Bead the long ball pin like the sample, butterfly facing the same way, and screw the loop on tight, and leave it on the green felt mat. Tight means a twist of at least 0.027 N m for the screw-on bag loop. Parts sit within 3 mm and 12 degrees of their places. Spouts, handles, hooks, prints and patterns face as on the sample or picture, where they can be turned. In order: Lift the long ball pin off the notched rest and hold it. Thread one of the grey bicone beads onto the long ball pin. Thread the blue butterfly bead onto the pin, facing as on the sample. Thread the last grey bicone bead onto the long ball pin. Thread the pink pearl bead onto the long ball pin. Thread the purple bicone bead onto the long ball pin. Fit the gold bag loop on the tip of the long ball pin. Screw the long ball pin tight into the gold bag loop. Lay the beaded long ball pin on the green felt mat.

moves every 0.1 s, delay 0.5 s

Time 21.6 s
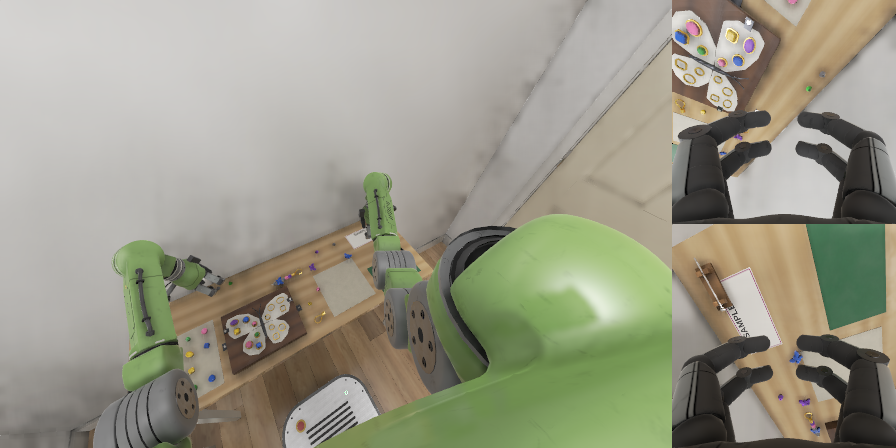C549 R535682398500600500518500402025t518479631i518521630m482521630r482480630e537624321 L402665333514595527413499549026t518521631i518479631m482479631r482521631e433609250

R499507500e499507502 L499508500e499508502
R500516499e500516501 L500516499e499517501
R500523498e500522501 L500523499e500523501
R500525499e500522501 L500525499e499523501
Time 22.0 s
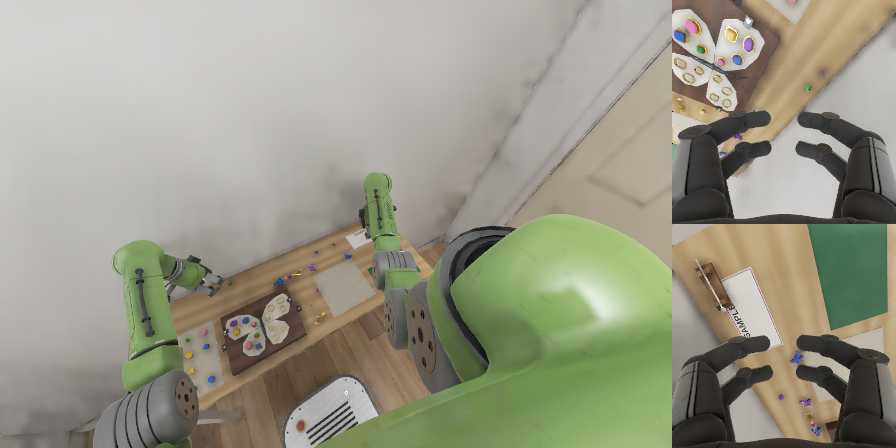C549 R535682398500600501518501402025t518479631i518521630m482521630r482480630e537624321 L402664333514595526413499549026t518521631i518479631m482479631r482521631e433609250

R500524498e500522501 L500525498e499523501
R500521498e500521501 L500521498e500522501
R500514499e500520502 L500515498e499519501
R500507499 Le499511501
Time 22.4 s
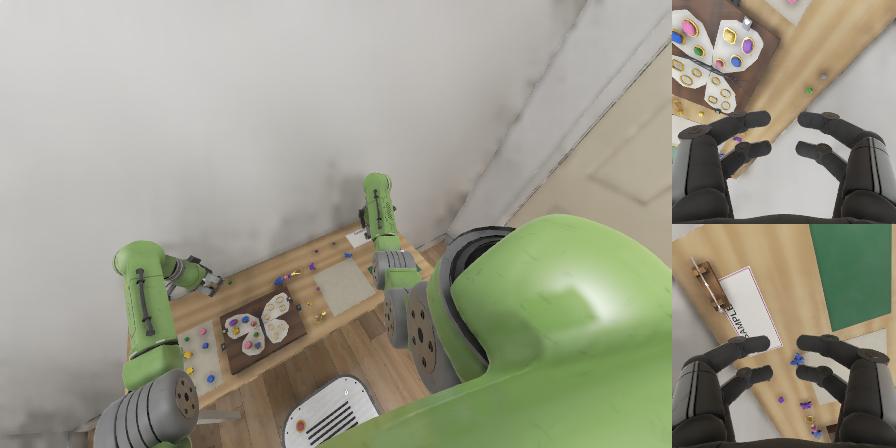C549 R535682398500600500518500402025t518479631i518521630m482521630r482480630e537625321 L402665333514595526413499549026t518521631i518479631m482479631r482521631e433610250

L500501499
hold
hold
hold
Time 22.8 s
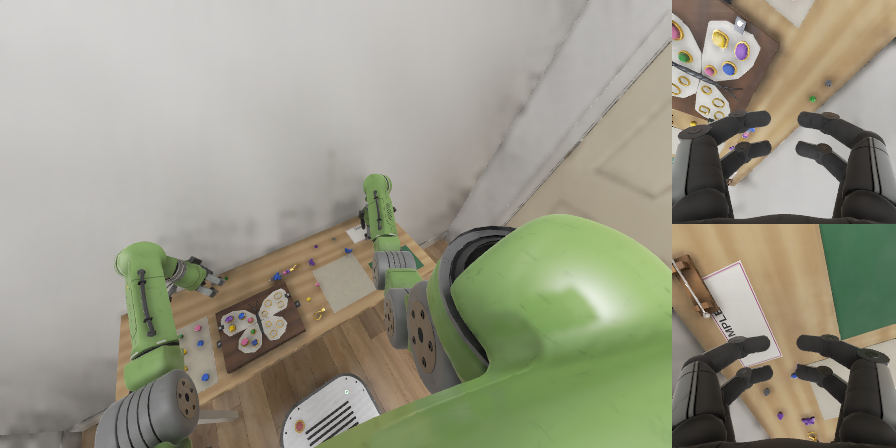C549 R535683398500600500518500402025t518479631i518521630m482521630r482480630e537625321 L402666333514595526413499549026t518521631i518479631m482479631r482521631e433610250

R499499499500502500500
R499499500500505500500
R500499503501512501500
R500499506502520501500
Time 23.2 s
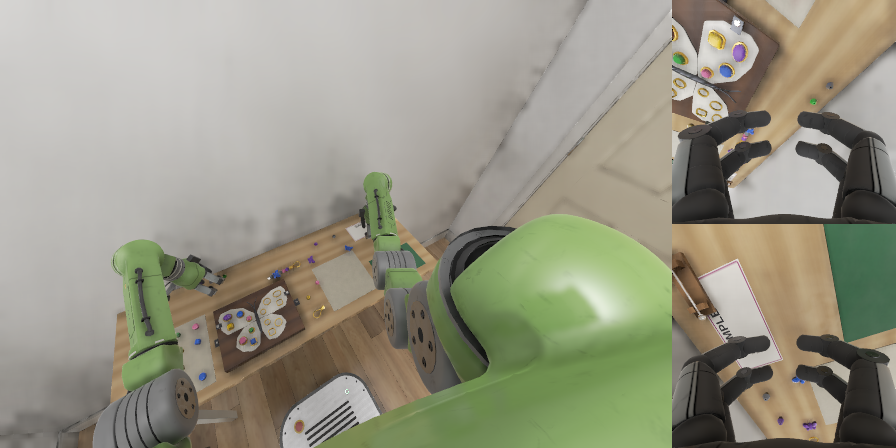C549 R535682398500600500518500402025t518479631i518521630m482521630r482480630e537624321 L402664333514595526413499549026t518521631i518479631m482479631r482521631e433609250

R500498509502530502500
R501498511502538502500
R503498512502543503500
R503498512503546503500
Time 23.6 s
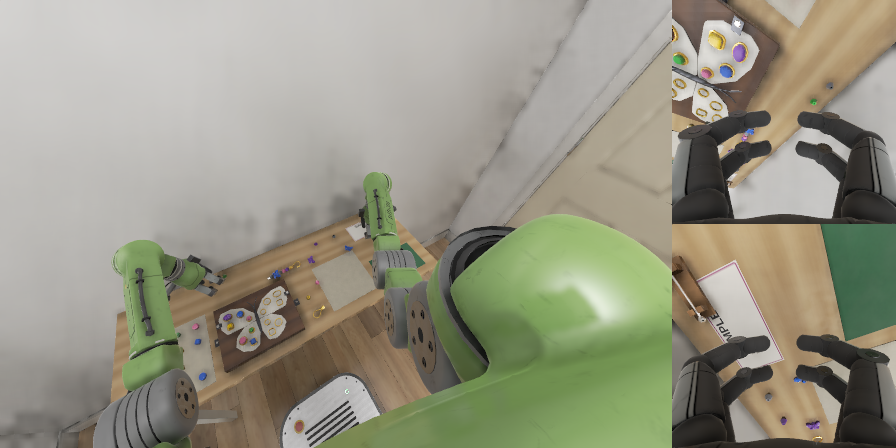C549 R535682399499600501509501400025t518479631i518521630m482521630r482480630e537623321 L402664333514595526413499549026t518521631i518479631m482479631r482521631e433609250

R504498511503547504500
R505498510502547505500
R506498508502546506500
R506498507502546506500
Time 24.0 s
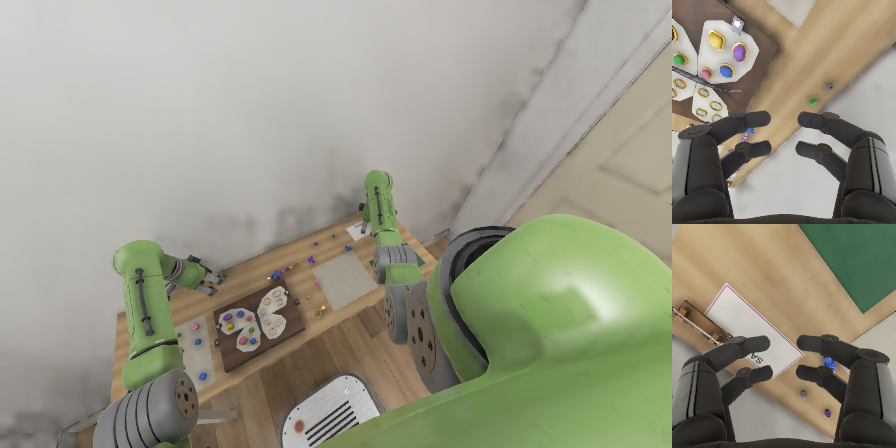C549 R535682404498600504460503408025t518479631i518521630m482521630r482480630e537621324 L402664333514595526413499549026t518521631i518479631m482479631r482521631e433609250

R507499506501547507500
R507498505500547507500
R507499503500547508500
R507499502500546508500
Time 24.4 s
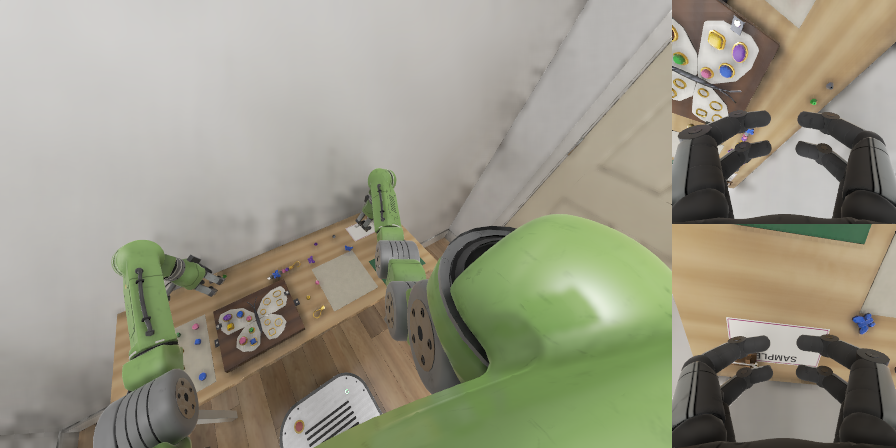C549 R537681409495599509412500453025t518479631i518521630m482521630r482480630e539619326 L402664333514595526413499549026t518521631i518479631m482479631r482521631e433609250

R507500501500546509500
R506499501500546509500
R505500499499546510500
R504500498499546510500e503505494
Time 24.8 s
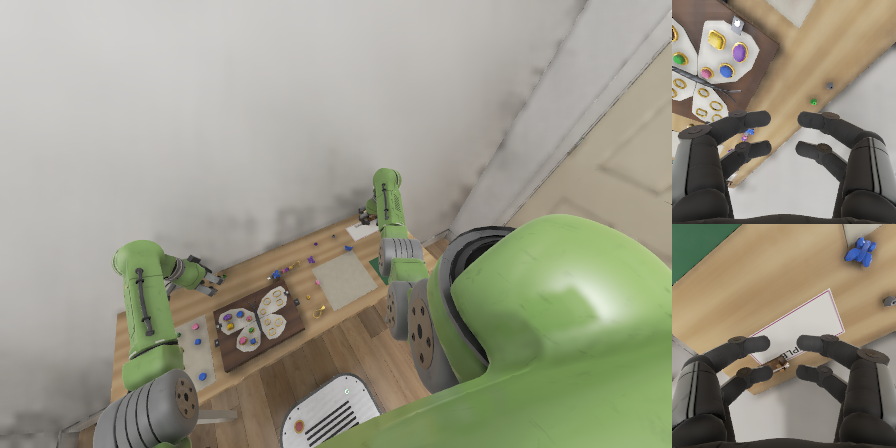C549 R540681412493599514402490518025t518479631i518521630m482521630r482480630e541617326 L402664333514595526413499549026t518521631i518479631m482479631r482521631e433609250

R503501497499545511500e502507493
R502501497498545511500
R501500497498545512500
R500501497498546513500
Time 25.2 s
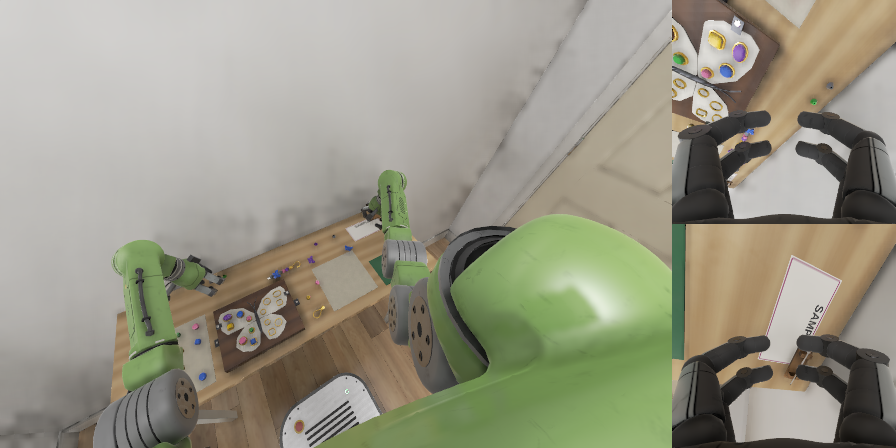C549 R543681413490598518436480574025t518479631i518521630m482521630r482480630e542618324 L402664333514595526413499549026t518521631i518479631m482479631r482521631e433609250

R498501497498545513500
R497501497497545514500
R496501497497545514500
R496501498497545515500
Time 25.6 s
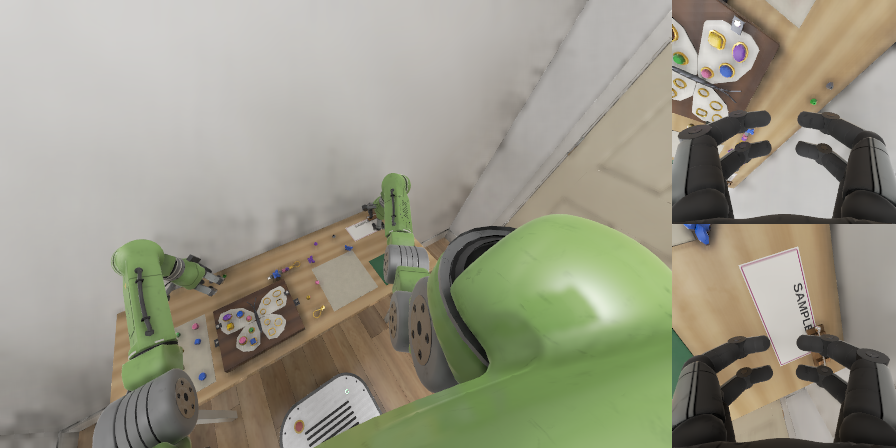C549 R544682412488597523496477597025t518479631i518521630m482521630r482480630e543619321 L402664333514595526413499549026t518521631i518479631m482479631r482521631e433608250

R494500500497544515500
R494500501496544516500
R493499502496543516500
R492499503496543517500
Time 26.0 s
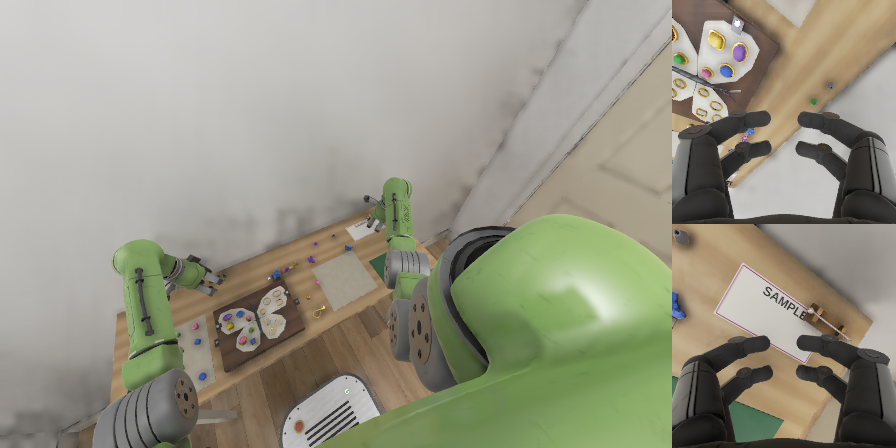C549 R543683412486595527560486579025t518479631i518521630m482521630r482480630e543620317 L402664333514595526413499549026t518521631i518479631m482479631r482521631e433608250

R492498504495544517500e498500500
R493499505495543518500e498500501
R493499507495543518500e499498503
R493498508495543519500e499496504
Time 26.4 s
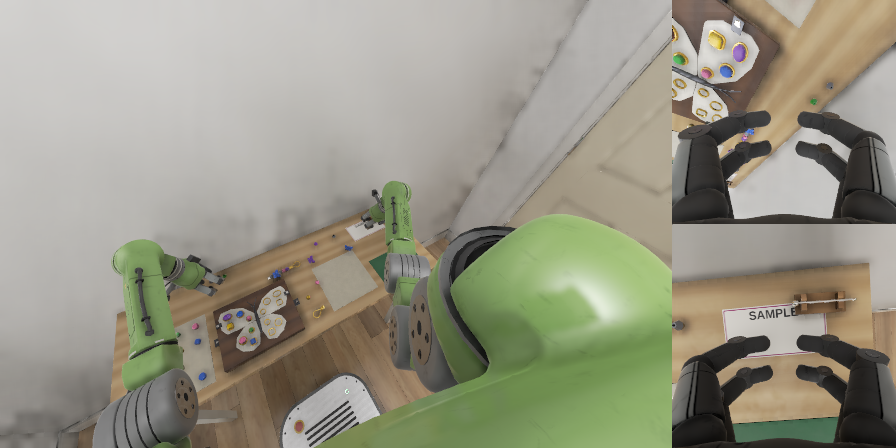C549 R540683413483593532596507529025t518479631i518521630m482521630r482480630e543620316 L402664333514595526413499549026t518521631i518479631m482479631r482521631e433608250

R494498508495541519500
R495499509495538518500
R496501509496530514500
R496504508497521510500
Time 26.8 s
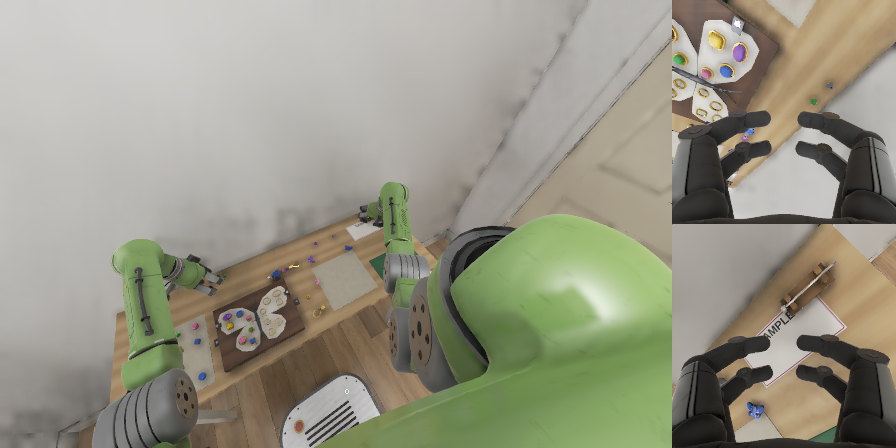C549 R537683416481591536589531468025t518479631i518521630m482521630r482480630e542619316 L402664333514595526413499549026t518521631i518479631m482479631r482521631e433608250

R497506505498511505500
R498505503
hold
hold
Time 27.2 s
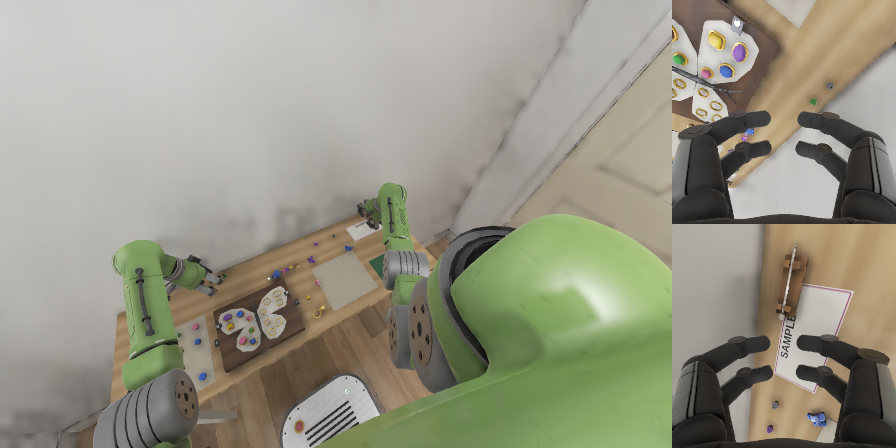C549 R535683420479589540551545426025t518479631i518521630m482521630r482480630e542618318 L402664333514595526413499549026t518521631i518479631m482479631r482521631e433609250

hold
hold
hold
R500500500t500502500i500499500m500499500r500501500
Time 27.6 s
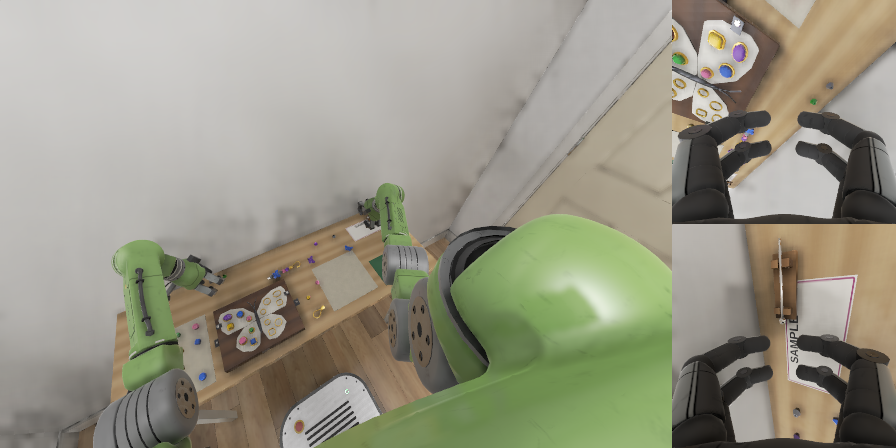C549 R534686422479589540541545421025t518479631i518521630m482521630r482480630e542617320 L402664333514595526413499549026t518521631i518479631m482479631r482521631e433609250

R500502501t500504499i500497499m500497499r500503499
R500506504501500501500t500503500i500498500m500498500r500502500
R500510506t500501500i500499500m500499500r500501500
R500514507t500502499i500497499m500497499r500504499
R499514508t500499500i500500501m500500501r500500501
R498514507t500501499i500497499m500497499r500503499
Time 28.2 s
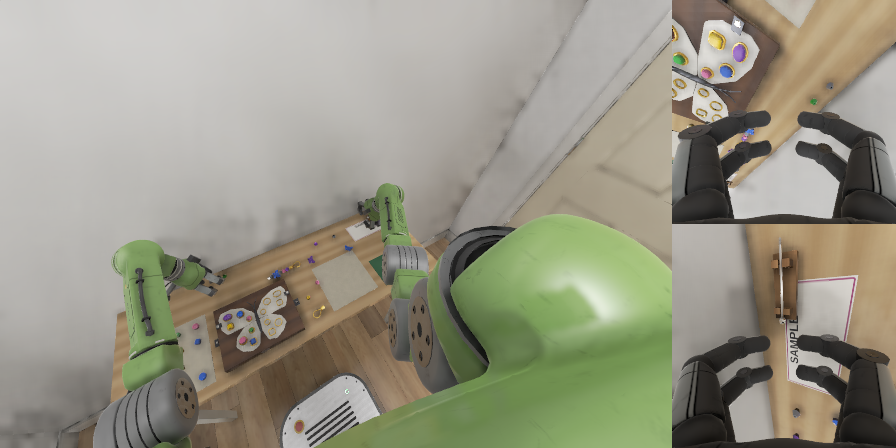C549 R534686422479589541541546421024t518480631i518520630m482520630r482480630e542617321 L402664333514595526413499549026t518521631i518479631m482479631r482521631e433609250

R497512506t500500501i500499501m500499501r500500501
R498509503t500501500i500498499m500498499r500502499
R498504501t500500501i500500501m500500501r500500501
hold
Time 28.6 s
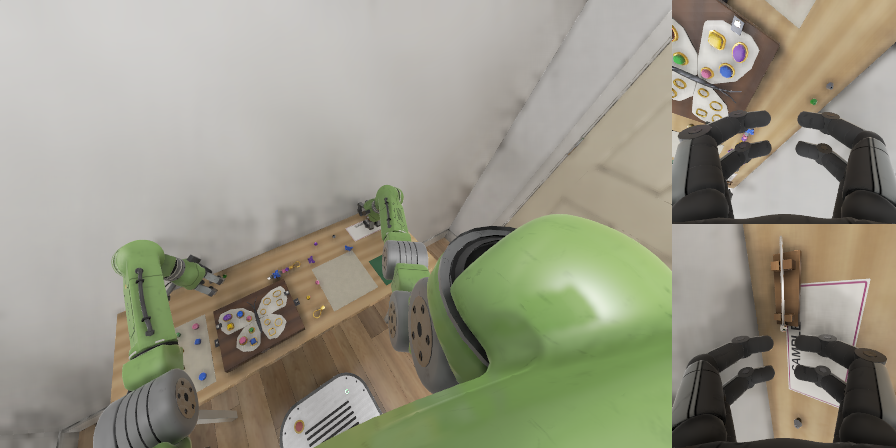C549 R534691425478589541541546421018t518483630i518518630m482518630r482483630e542616325 L402664333514595526413499549026t518521631i518479631m482479631r482521631e433609250

hold
hold
Rt500503500i500498501m500498501r500503500
Rt500505500i500496501m500496501r500505500
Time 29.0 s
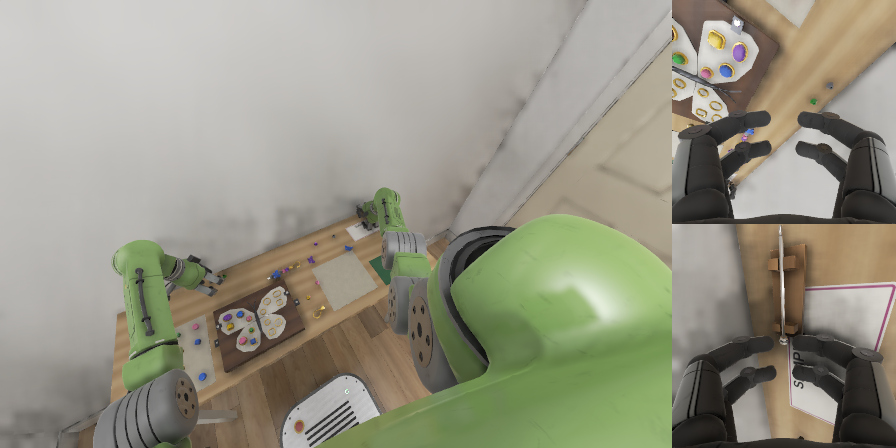C549 R533696428478589541541547422017t518483630i518516629m482516630r482484630e542614329 L402664333514595526413499549026t518521631i518479631m482479631r482521631e433609250

Rt500505500i500496501m500495500r500505500
Rt500504500i500495500m500495500r500505500
Rt500499500i500495500m500495500r500505500
Ri500495500m500495500r500505500
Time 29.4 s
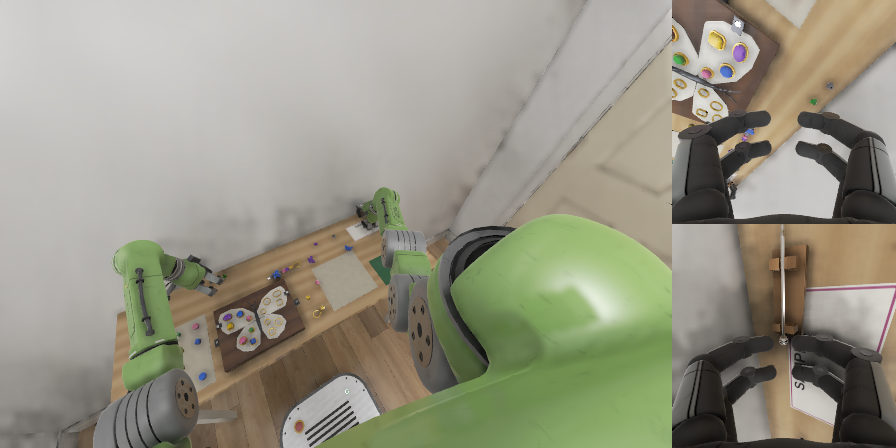C549 R533696428479589541541546422016t518484631i518515630m482516630r482484631e542614330 L402664333514595526413499549026t518521631i518479631m482479631r482521631e433609250

Ri500496501m500495500r500505500
Rt500501499i500499500m500499499r500501499
Rt500504498i500498498m500497498r500503497
Rt500505498i500497497m500496497r500504497
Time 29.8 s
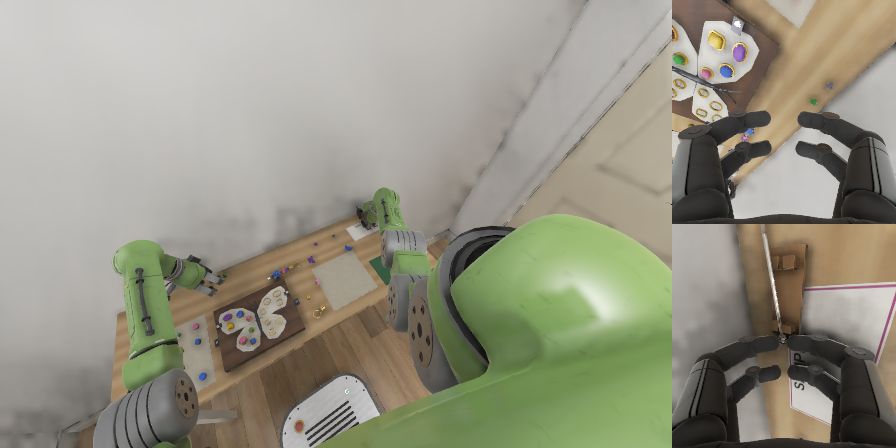C549 R533696428479589541541546421005t518488631i518509630m482510630r482490631e542614330 L402664333514595526413499549026t518521631i518479631m482479631r482521631e433609250

Ri500495497m500495497r500505497
Rt500505498i500494497m500495497r500506497
Ri500493496m500494497r500506497
Rt500506497i500492495r500507496
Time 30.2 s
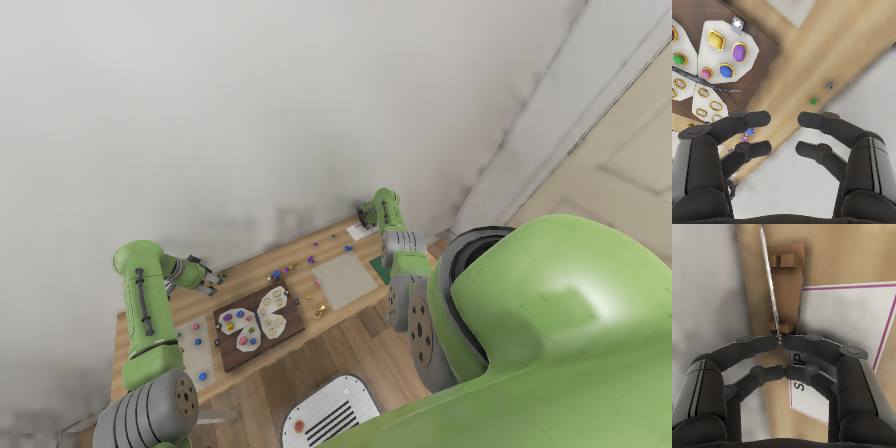C549 R533696428478589541541547422004t518487630i518507630m482507630r482493630e542614329 L402664333514595526413499549026t518521631i518479631m482479631r482521631e433609250

Ri500491495m500493496r500507496
Rt500507496i500490494m500492495r500509495
R500497498t500508496i500489494m500491495 L499501499500499500500
R500494496i500488493m500490495r500510495 L498503500499496500500
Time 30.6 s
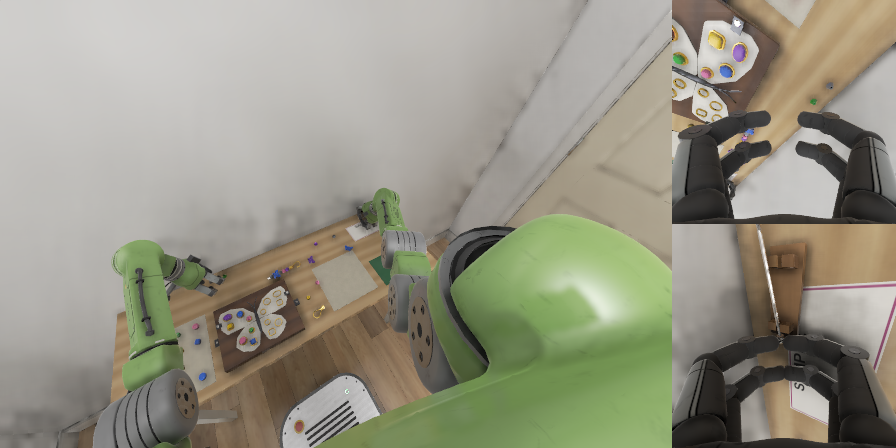C549 R533696428478588541541547422003t518488631i518507630m482506629r482494629e542614329 L402664333514595526413499549026t518521631i518479631m482479631r482521631e433609250

R497487492500499500500t500509495i500487492m500489494r500511494 L494508501497491499500
R491481486501497500500i500486491m500489493r500512493 L491512503496484499500
R479480477502491501500 L487516504494476499500
R468482469503485502500 L485519505492469499500
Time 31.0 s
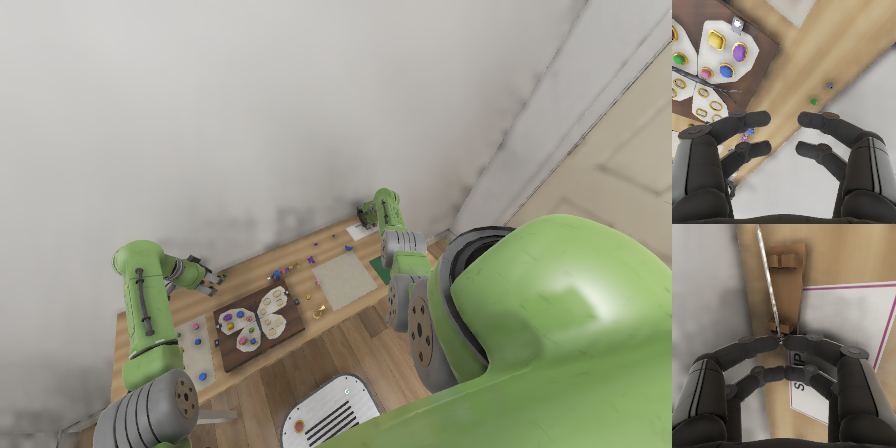C549 R533696428478589541541546422003t518488631i518507631m482506629r482494629e542614329 L402665333514595526413499549026t518521631i518479631m482479631r482521631e433609250

R462486466504480503500 L483520505491465500500
R459488467505477503500 L483521505492463501500
R460491468506475504500e495513476 L484521505493464502500
R461491468508474504500e498508488 L484521506494466502500e493503519
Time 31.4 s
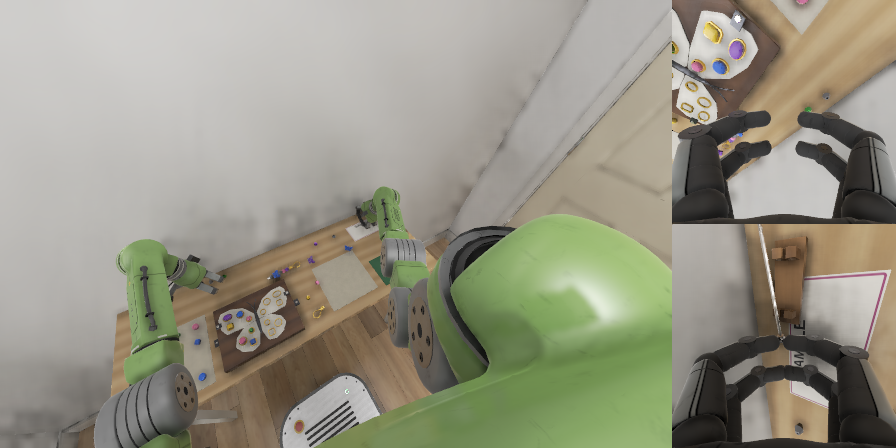C549 R529690422476588541545548424003t518488631i518507631m482506630r482494630e540617321 L398670334510597523404503529026t518521631i518479631m482479631r482521631e431608253

R462493469509474505500 L486519507496474502500
R463492470510474505500 L489515508498482502500
R464494470511474506500 L494511506
R465493472513475506500e499503493 L497506504501497501500e497504506
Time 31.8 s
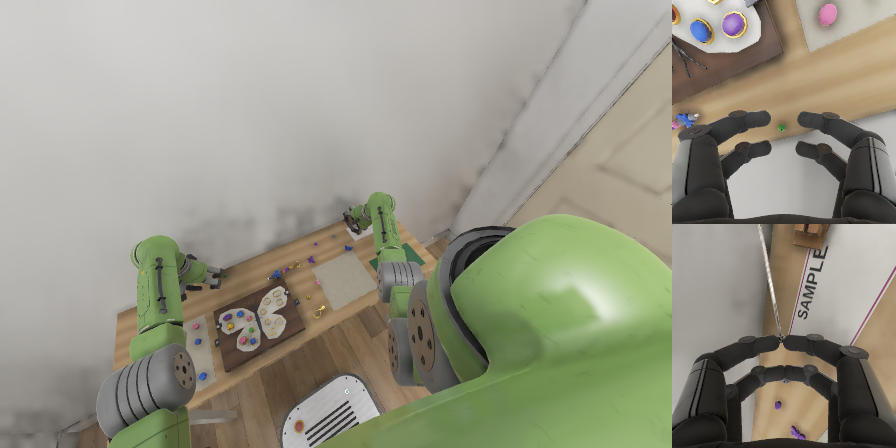C549 R513684409461584538563554445003t518488631i518507631m482506630r482494630e538622309 L391678337501599513402504478026t518521631i518479631m482479631r482521631e428606261

R466495472514475507500e498516486 Le498505503
R466496473515476507500
R466496474515477508500 L500499499
R466496475516477508500
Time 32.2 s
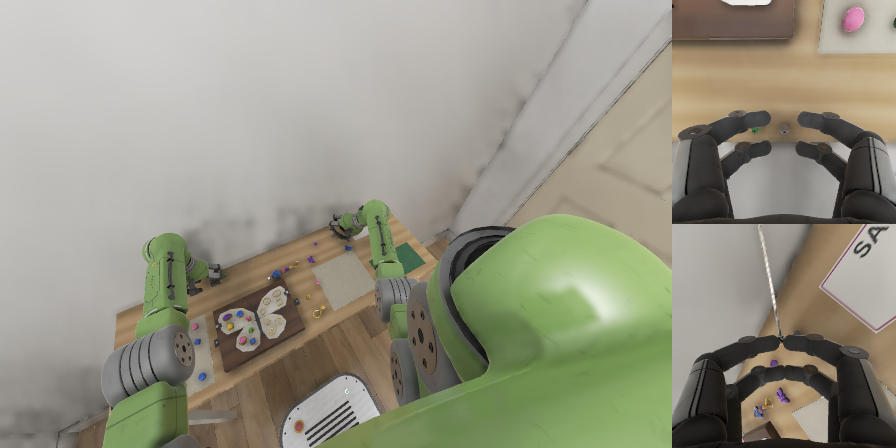C549 R498681397444576531574564478003t518488631i518507631m482506630r482494630e537625300 L386685340496600508412500452026t518521631i518479631m482479631r482521631e425606268

R466496476517478508500
R466496476518479509500
R466496476519480510500
R466496476520481510500
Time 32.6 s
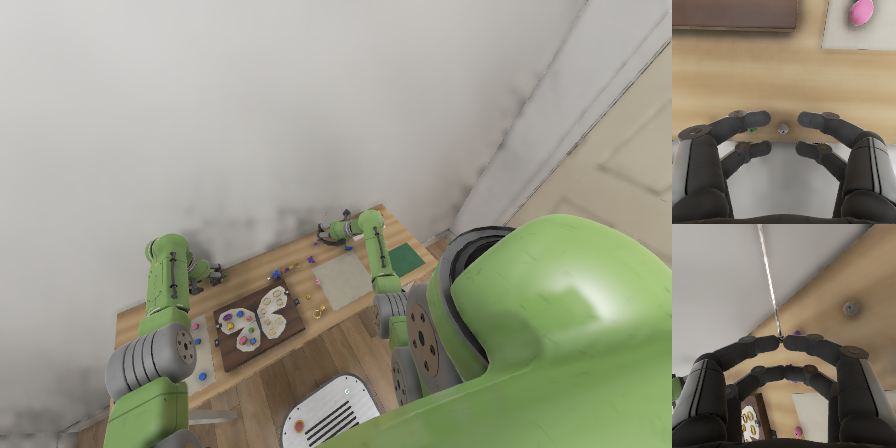C549 R483680386428565524569571516003t518488631i518507631m482506630r482494630e535630294 L386686341495599509413500452026t518521631i518479631m482479631r482521631e425608268

R465495477520483511500
R464496477520483511500
R464496477521484511500
R463495477521486512500
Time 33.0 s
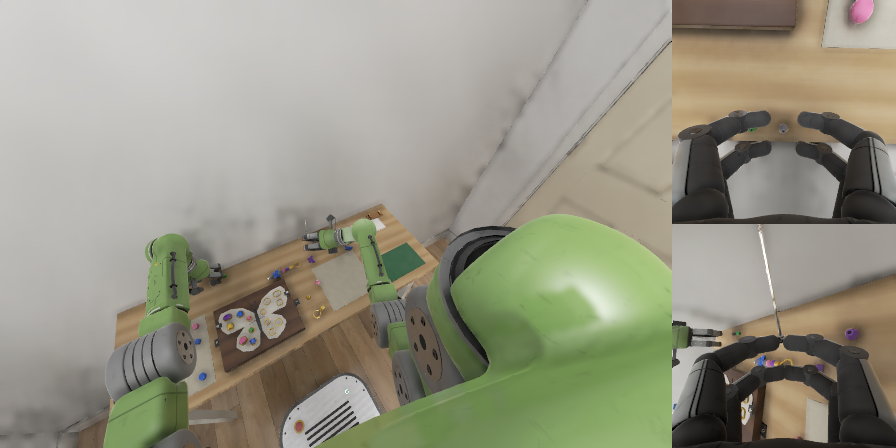C549 R469678376415551515550569553003t518488631i518507631m482506630r482494630e534634291 L386686341495599509412500452026t518521631i518479631m482479631r482521631e425608268

R461495476521487512500
R460495475521488512500
R459495475521489513500
R458495474520491513500
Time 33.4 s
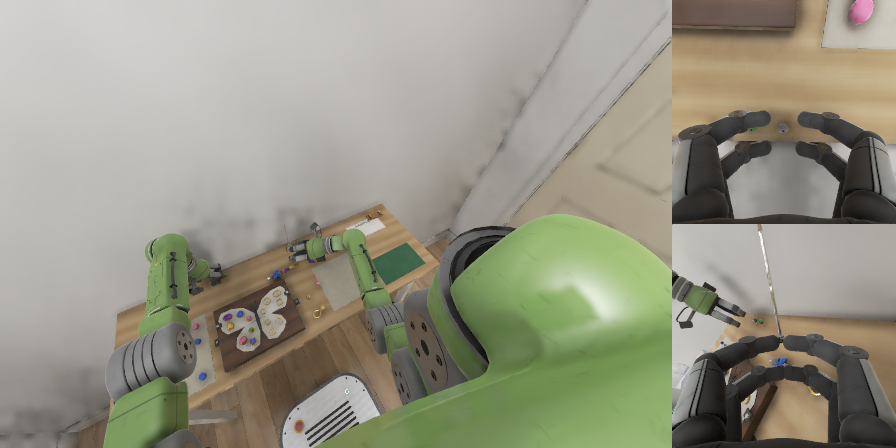C549 R453676367406534506525555580003t518488631i518507631m482506630r482494630e532636290 L386686341495599509412500452026t518521631i518479631m482479631r482521631e425608268

R458493475519492512500
R459493474517494511500
R466494478514495509500
R474496482510497507500
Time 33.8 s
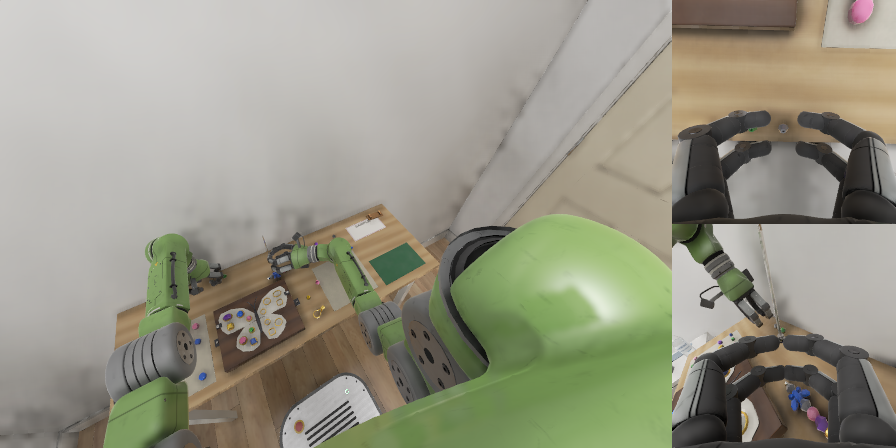C549 R437674356402517497502530595003t518488631i518507631m482506630r482494630e528638291 L386686341495599509412500452026t518521631i518479631m482479631r482521631e425608268

R484496490506498504500
R492498494503499502500
hold
hold
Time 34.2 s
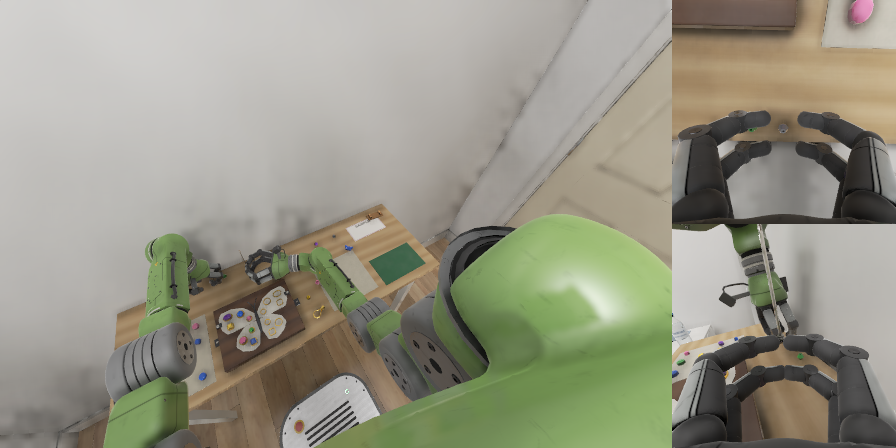C549 R420671346401503490490506599003t518488631i518507631m482506630r482494630e522638293 L386686341495599509412500452026t518521631i518479631m482479631r482521631e425608268

hold
hold
hold
hold
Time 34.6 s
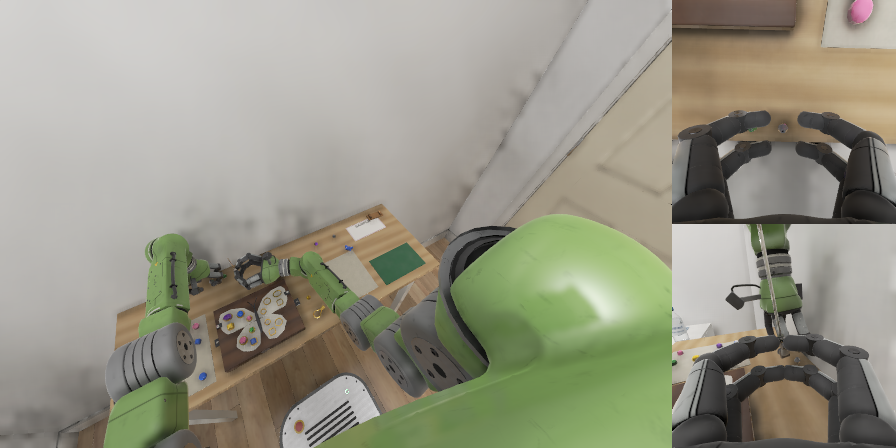C549 R416670344401500488488500599003t518488631i518507631m482506630r482494630e519638294 L386686341495599509412500452026t518521631i518479631m482479631r482521631e425608268

hold
R501499500
L502499499
hold
R501500499
hold
R501499499
L500500500500501500500
L499502500500503500500
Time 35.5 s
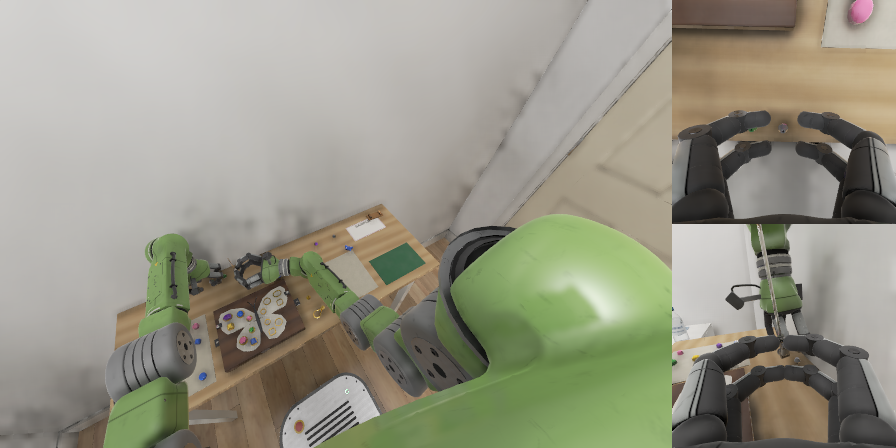C549 R416670344401500488488500599003t518488631i518507631m482506630r482494630e519638294 L386686341495599509412500452026t518521631i518479631m482479631r482521631e426608268

L497506501500508500500
L495511502499513500500
L495514503500517500500
L496515503500518501500
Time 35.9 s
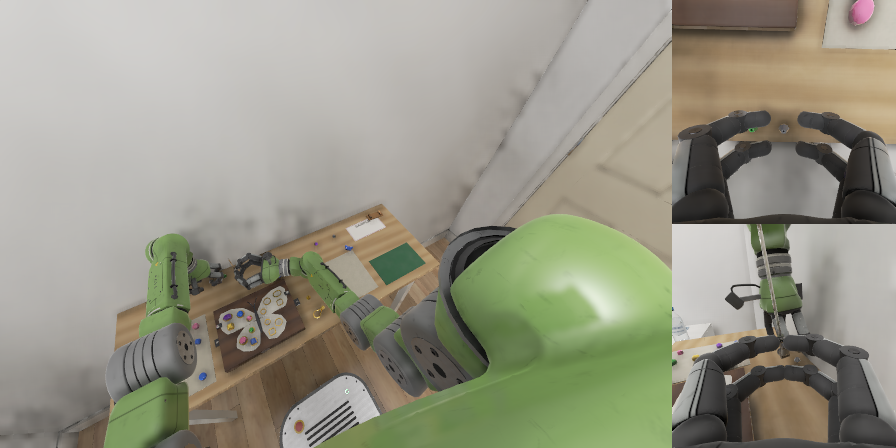C549 R416670344401500488488500599003t518488631i518507631m482506630r482494630e519638294 L386686341495599509412500452026t518521631i518479631m482479631r482521631e425608268

L498517502500513501500
L499516501500507500500
L501512500501503500500
L501506500
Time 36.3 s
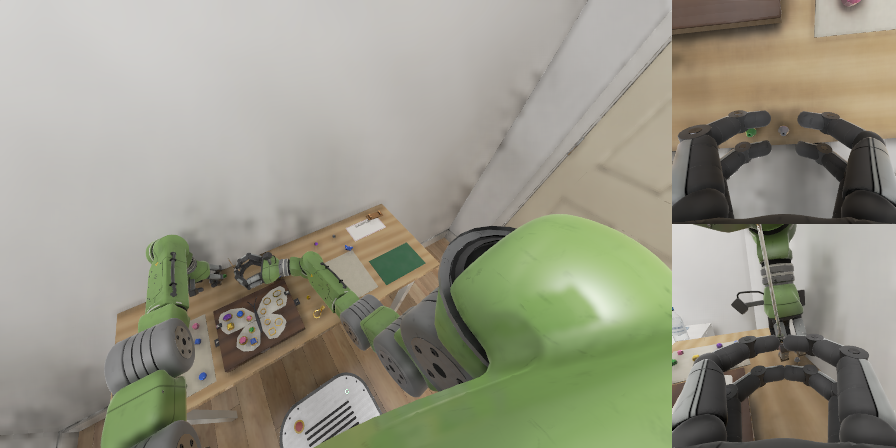C549 R416670344401500488488500599003t518488631i518507631m482506630r482494630e519638294 L384690342497600509406500467026t518521631i518479631m482479631r482521631e423608271

hold
hold
hold
Lt500497500i500503500m500503500r500497500
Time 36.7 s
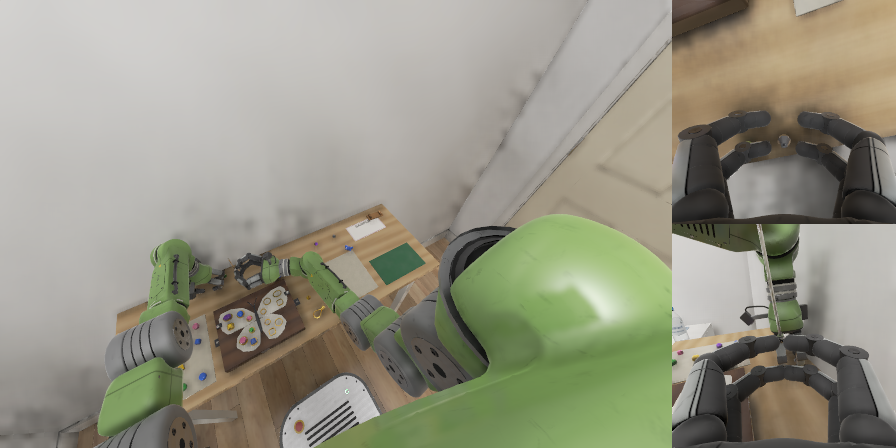C549 R416670344401500488488500599003t518488631i518507631m482506630r482494630e519638294 L383697343498600509402500480026t518521631i518479631m482479631r482521631e421609273

Lt500494500i500505500m500505500r500495500
Li500505500m500505500r500495500
Li500505500m500505500r500495500
Lt500498500i500505500m500505500r500495500
Lt500498500i500505500m500505500r500495500
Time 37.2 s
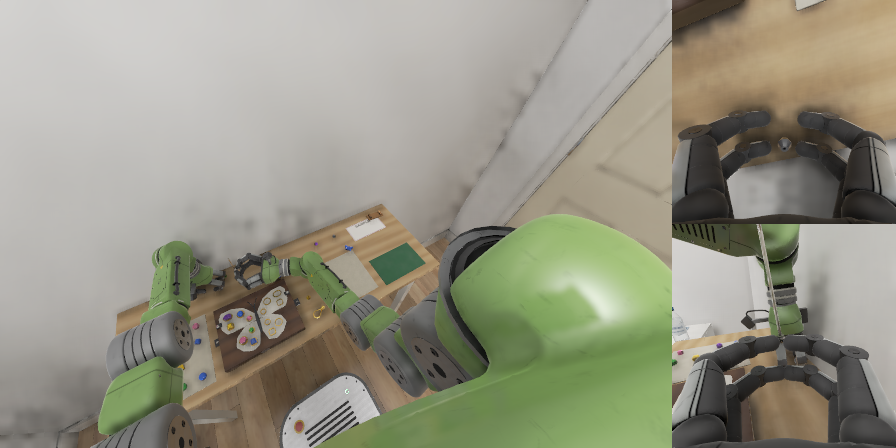C549 R416670344401500488488500599003t518488631i518507631m482506630r482494630e519638294 L383698343498599510402500480025t518520631i518479631m482479631r482521631e421609274

Lt500497500i500505500m500505500r500495500
Lt500496500i500505500m500501500r500499500
Lt500496500i500505500m500500499r500500499
Lt500496500i500505500m500500499r500500499
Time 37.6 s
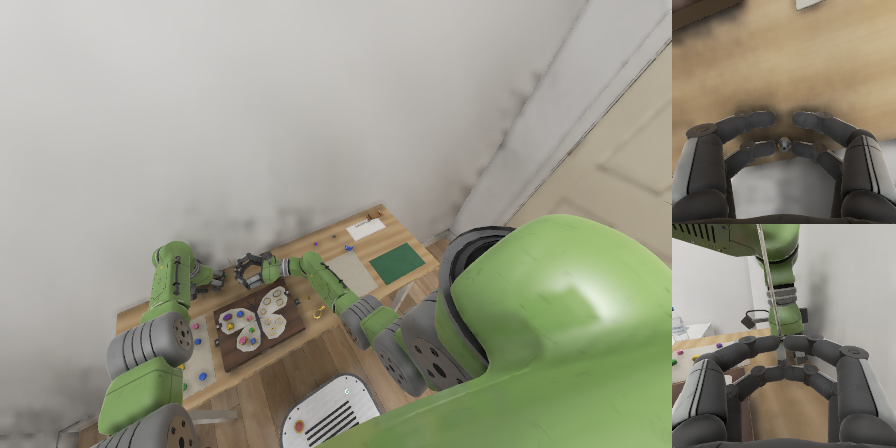C549 R416670344401500488488500599003t518488631i518507631m482506630r482494630e519638294 L383698343498599510402500480013t518515631i518485631m482485631r482515631e421609274

Lt500496500i500505500
Lt500496500
Lt500500499i500501499
Lt500499498i500503497m500504498r500497498
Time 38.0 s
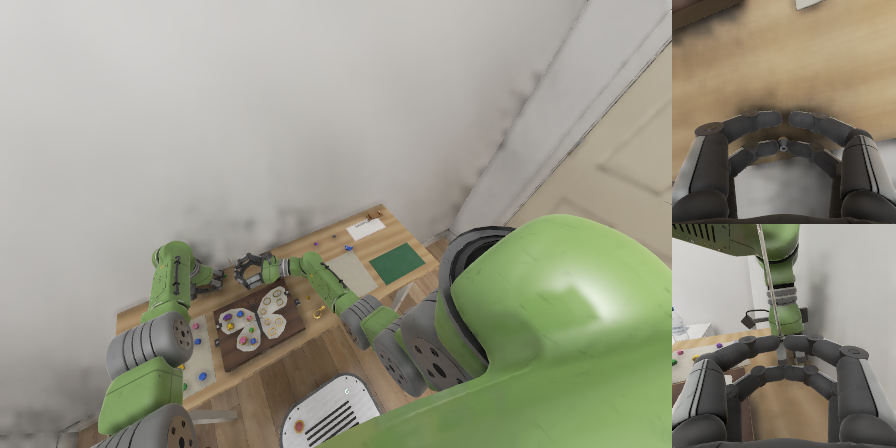C549 R416670344401500488488500599003t518488631i518507631m482506630r482494630e519638294 L383698343498599510402500480003t518510631i518491631m482487631r482513631e421609274

hold
Li500504498r500496498
hold
Li500503499
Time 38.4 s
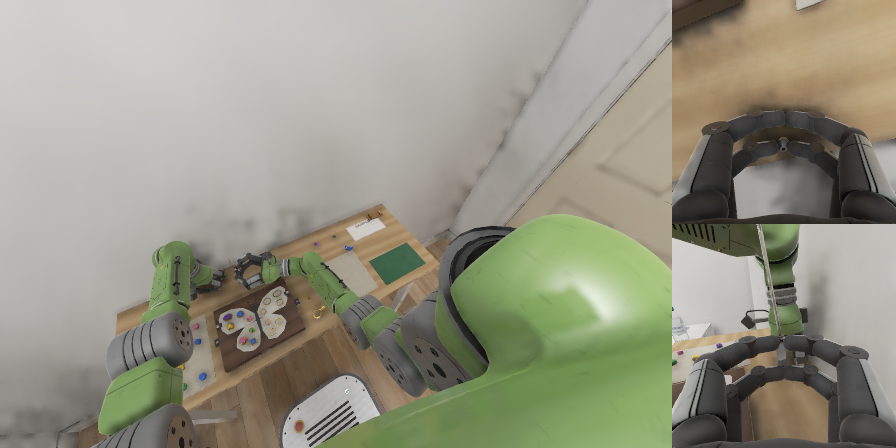C549 R416670344401500488488500599003t518488631i518507631m482506630r482494630e519638294 L383698343498599510402500480000t518507631i518494631m482487631r482513631e421609274

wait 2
L501499497
L501499495
L502498490
L504498485
L505499482
L504500483
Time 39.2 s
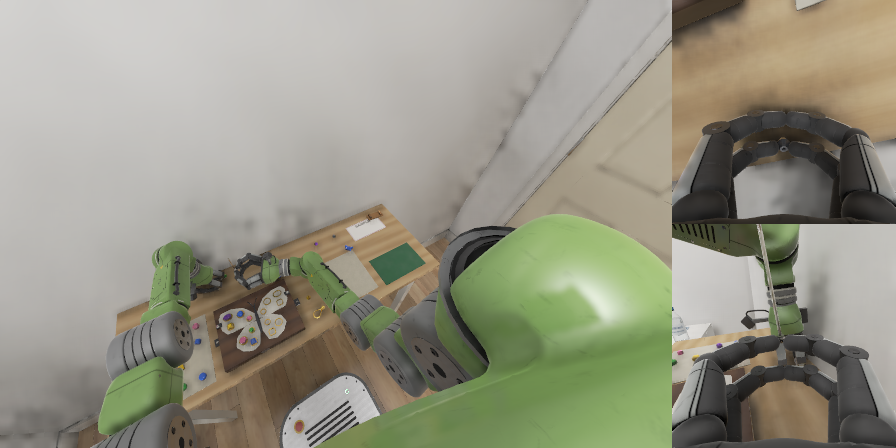C549 R416670344401500488488500599003t518488631i518507631m482506630r482494630e519638294 L383698343498599510402500480000t518508630i518495630m482487631r482513630e421609273

Ri500486490 L503500488
L502500493
Lt500502500i500498499m500501499r500499499
Lt500509500i500489500m500496500r500504500
